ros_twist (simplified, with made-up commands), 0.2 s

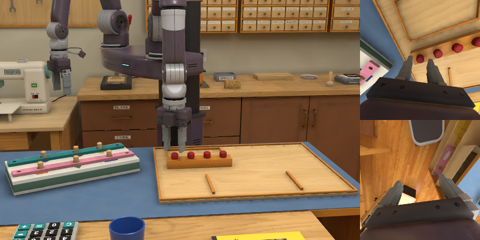R 323 -132 167, 0 0 -100, 0 100 0, 94. L 211 463 73, 0 0 -100, -51 86 0, 38. Base. Camera 925 1455 501, -57 -77 -27, -80 59 0

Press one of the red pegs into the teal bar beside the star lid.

right_twist: {linear: {x: 0.002, y: -0.001, z: -0.001}, angular: {x: 0.00, y: 0.00, z: 0.00}}
right_gripper: {position: 0.094}
left_twist: {linear: {x: 0.000, y: 0.000, z: 0.000}, angular: {x: 0.00, y: 0.00, z: 0.00}}
left_gripper: {position: 0.038}
cmd_vel: {linear: {x: 0.000, y: 0.000}, angular: {z: 0.00}}
